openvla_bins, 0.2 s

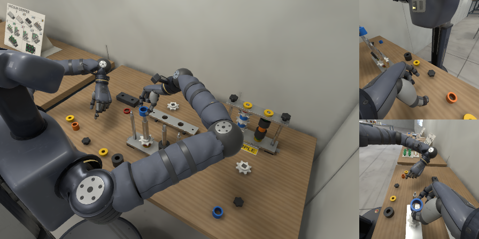R -144 -43 925, -43 82 37, -60 -57 56, 21, tips 15 20 124, 16 67 125, 7 45 63, -10 43 56, -22 42 51. L -407 -37 1089, -45 79 41, -50 -61 61, 41, tips 15 -8 124, 15 -85 125, 6 -44 74, -10 -40 66, -21 -39 59. Camera 849, 4 -73 -69

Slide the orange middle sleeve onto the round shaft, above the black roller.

128 128 128 128 128 128 15 128 128 128 128 128 128 128 128 128 128 128 128 128 128 128 93 138 135 128 129 129 109 128 128 128 128 128 128 128 128 128 128 128 128 128 128 128
